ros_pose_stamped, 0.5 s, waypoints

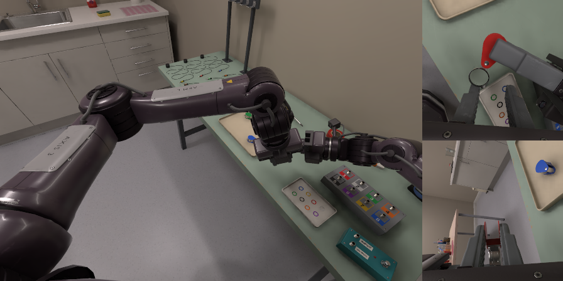R 571 -90 128, 16 94 -31, 28 -34 -90, 17. L 518 -99 119, 28 -34 -90, 21 -89 41, 32. Camera 134 18 571, 66 17 -73, 24 -97 0
right_pose: {position: {x: 0.5710, y: -0.0899, z: 0.1279}, orientation: {x: -0.805, y: -0.071, z: -0.150, w: 0.569}}
right_gripper: {position: 0.0172}
left_pose: {position: {x: 0.5184, y: -0.0990, z: 0.1194}, orientation: {x: 0.964, y: 0.134, z: 0.120, w: 0.193}}
left_gripper: {position: 0.0318}

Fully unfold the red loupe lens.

right_pose: {position: {x: 0.5708, y: -0.0901, z: 0.1282}, orientation: {x: -0.806, y: -0.070, z: -0.153, w: 0.568}}
right_gripper: {position: 0.0110}
left_pose: {position: {x: 0.5099, y: -0.0913, z: 0.1171}, orientation: {x: 0.945, y: 0.154, z: 0.228, w: 0.179}}
left_gripper: {position: 0.0316}
